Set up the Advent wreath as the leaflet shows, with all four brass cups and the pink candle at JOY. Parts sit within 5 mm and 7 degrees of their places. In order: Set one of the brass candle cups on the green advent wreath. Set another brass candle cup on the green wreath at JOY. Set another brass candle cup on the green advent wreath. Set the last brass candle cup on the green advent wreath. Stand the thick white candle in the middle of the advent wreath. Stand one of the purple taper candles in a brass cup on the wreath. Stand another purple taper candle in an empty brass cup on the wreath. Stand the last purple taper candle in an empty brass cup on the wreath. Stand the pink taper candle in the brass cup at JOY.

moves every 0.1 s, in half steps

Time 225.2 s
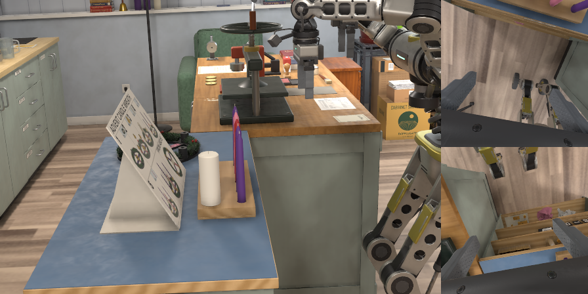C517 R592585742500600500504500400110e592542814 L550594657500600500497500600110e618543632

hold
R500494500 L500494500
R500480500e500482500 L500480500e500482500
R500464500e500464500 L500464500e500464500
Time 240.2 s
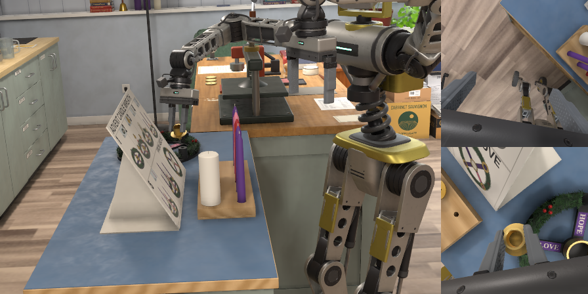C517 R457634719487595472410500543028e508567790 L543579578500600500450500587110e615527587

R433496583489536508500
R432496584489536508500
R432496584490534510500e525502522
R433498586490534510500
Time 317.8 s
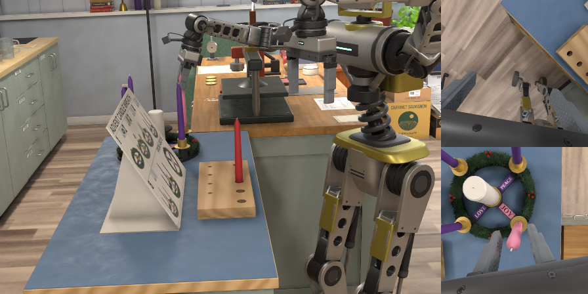C517 R460612771470595493479500598038e536580811 L543579578500600500450500587110e614527587

hold
R500472500
R502442499
R503422498
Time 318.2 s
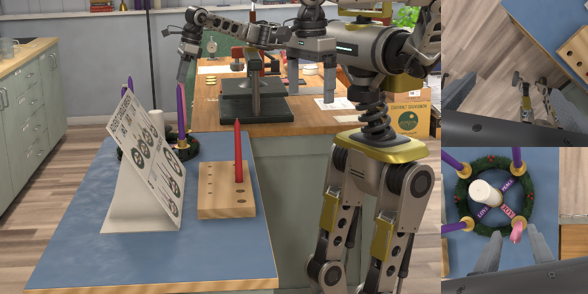C517 R460604771470595493478500598038e534579811 L543579578500600500450500587110e614527587

R512418496
R541424489e488496494
R571434480e499510498
R576450479
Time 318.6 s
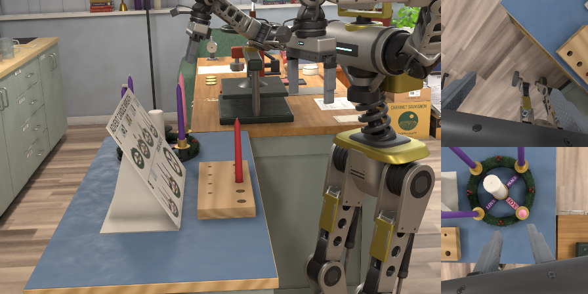C517 R470588768469595493478500598038e532578810 L543579578500600500450500587110e614527587

R562466484
R535484490
R512496496
hold
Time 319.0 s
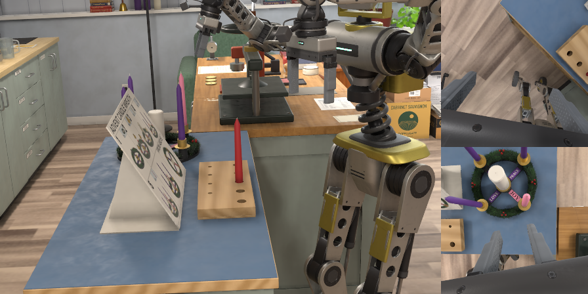C517 R477585767469595493479500598038e533579810 L543579578500600500450500587110e614527588

hold
hold
hold
hold
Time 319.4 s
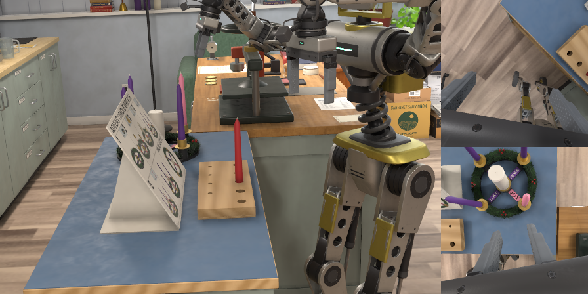C517 R477585767470595493479500598038e533579810 L543579578500600500450500587110e614527588

hold
hold
hold
hold
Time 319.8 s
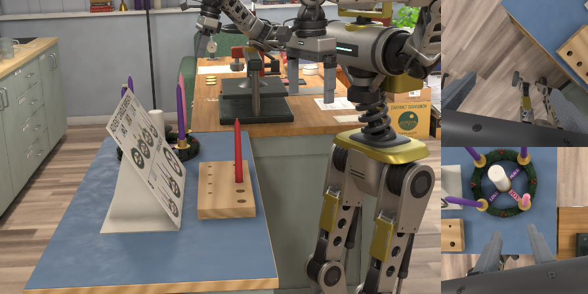C517 R477585767470595493479500598038e533579810 L543579578500600500450500587110e614527588

done
